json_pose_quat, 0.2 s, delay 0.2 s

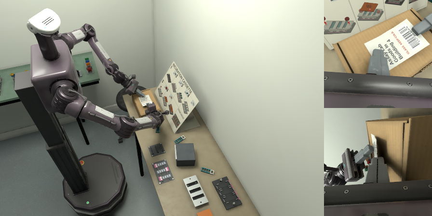R 523 26 965, -1 95 -31, 0 -31 -95, 0. L 516 133 960, 63 -44 -64, -57 -82 0, 0. Base. Camera 227 -1103 2236, 22 63 -75, 94 -33 0
{"right": {"position": [0.523, 0.026, 0.965], "rotation": [0.587, -0.809, -0.005, 0.003], "gripper": 0.000}, "left": {"position": [0.516, 0.133, 0.960], "rotation": [0.126, 0.864, -0.268, 0.406], "gripper": 0.000}, "base": [0.000, 0.000, 0.000]}

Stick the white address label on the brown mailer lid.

{"right": {"position": [0.524, 0.025, 0.965], "rotation": [0.587, -0.810, -0.004, 0.002]}, "left": {"position": [0.516, 0.134, 0.956], "rotation": [0.125, 0.865, -0.268, 0.405]}}
